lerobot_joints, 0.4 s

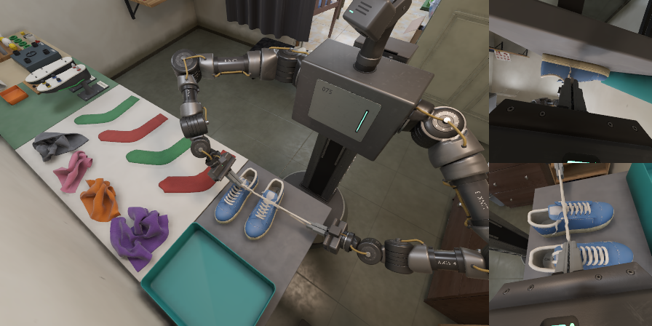R joints 97 51 -117 109 -33 28 -126, 466 -184 130, -14 71 -70, 98 19 0, 1. L joints 63 56 -109 116 2 15 -130, 406 120 61, 11 -94 -31, 99 12 0, 2. Torso joints 720. Base. Camera 767 147 920, -41 -39 -83, -65 76 -4
{"right_j1.pos": 97.1, "right_j2.pos": 50.8, "right_j3.pos": -116.5, "right_j4.pos": 109.0, "right_j5.pos": -33.0, "right_j6.pos": 28.1, "right_j7.pos": -125.8, "right_grip.pos": 1, "left_j1.pos": 62.7, "left_j2.pos": 56.2, "left_j3.pos": -109.3, "left_j4.pos": 115.6, "left_j5.pos": 1.7, "left_j6.pos": 14.9, "left_j7.pos": -130.3, "left_grip.pos": 1, "t1.pos": 719.6, "forward.pos": 0.0, "left.pos": 0.0, "turn_left.pos": 0.0}

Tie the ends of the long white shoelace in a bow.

{"right_j1.pos": 97.2, "right_j2.pos": 51.0, "right_j3.pos": -116.6, "right_j4.pos": 109.1, "right_j5.pos": -33.2, "right_j6.pos": 28.3, "right_j7.pos": -125.8, "right_grip.pos": 0, "left_j1.pos": 62.6, "left_j2.pos": 56.8, "left_j3.pos": -109.4, "left_j4.pos": 115.4, "left_j5.pos": 1.7, "left_j6.pos": 15.7, "left_j7.pos": -130.7, "left_grip.pos": 0, "t1.pos": 719.6, "forward.pos": 0.0, "left.pos": 0.0, "turn_left.pos": 0.0}
